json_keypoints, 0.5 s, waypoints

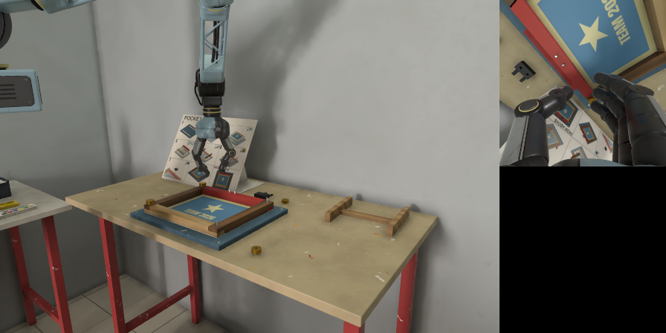R 658 157 129, -1 3 -100, -96 29 2, 34, tips 0 -29 176, 30 27 178, 0 28 179, -30 27 178. Camera 168 -948 433, 48 84 -25, 86 -50 -2
{"arm": {"points": [658.9, 153.5, 248.5, 683.7, 149.1, 128.1, 631.8, 164.7, 129.0], "thumb": [0.0, -29.4, 175.5], "index": [30.3, 27.3, 178.0], "middle": [0.0, 28.2, 178.6], "ring": [-30.3, 27.1, 177.7]}}

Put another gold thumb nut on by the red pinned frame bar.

{"arm": {"points": [727.2, 68.2, 304.9, 785.9, 78.6, 197.4, 735.4, 66.9, 182.2], "thumb": [0.0, -29.8, 175.4], "index": [30.3, 27.0, 178.0], "middle": [0.0, 27.8, 178.5], "ring": [-30.3, 26.9, 177.6]}}
